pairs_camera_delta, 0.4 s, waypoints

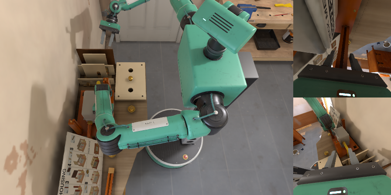R -242 -325 1173, -26 96 11, -96 -27 9, 41. L -248 151 1150, -4 91 42, 100 2 4, 50. Base. Camera 1283, 5 -44 -90

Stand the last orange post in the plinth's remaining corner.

R: position x=+0 y=+0 z=+0 | L: position x=+2 y=-39 z=-40 rotation rx=-0.8 ry=+0.1 rz=-0.1 | base forward=+0 left=+0 turn_left=+0.0
